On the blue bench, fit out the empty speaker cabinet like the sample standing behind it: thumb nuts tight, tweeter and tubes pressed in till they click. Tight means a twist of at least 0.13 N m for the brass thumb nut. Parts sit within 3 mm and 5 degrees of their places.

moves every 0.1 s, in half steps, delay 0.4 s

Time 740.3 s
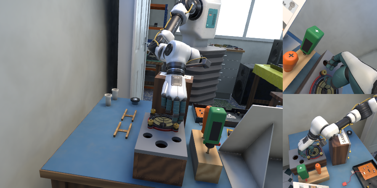C522 R534573389500600500489501401023t515528624i524566626m507566626r490540566l478539559e526530494

R501504504t500502499i499498499m499498499
R501514504t501507498i499496499m499496498r500500499l501500499
R499524504t500503499i499498499m500497499r500500501l501500500
R498520502t501509498i500496499m500496498r500500498l500500499
R498512502t501514496i499493498m500493498r500500497l500500497
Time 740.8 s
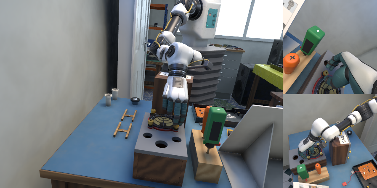C522 R534573389500600500487500401023t515528624i524566626m507566626r490540566l478539559e528531494

Rt502517495i499491498m499492497
Rt501510497i499495499m500496499r500500497
Rt501508498r500500497l501501498
Rt500504499i500497499m500499500l501501498
Rt501509497i499494498m500496499r500500497l501501498
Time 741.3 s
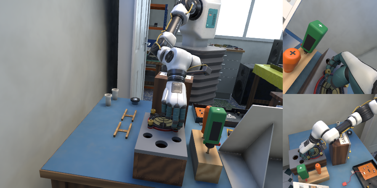C522 R534578389500600500487500401011t515535623i523561624m506560624r490540563l479539557e530532494

R502498500t502516494i499491497m499493497r500501497l500500498
R502498500500502500500t502517494l500500498
Rt502518493i499490497m500492497r500501498l500500498
R502498500500502500500r500501498l500501498
hold
R502498502500516500500r500501499
R502498502500540500500
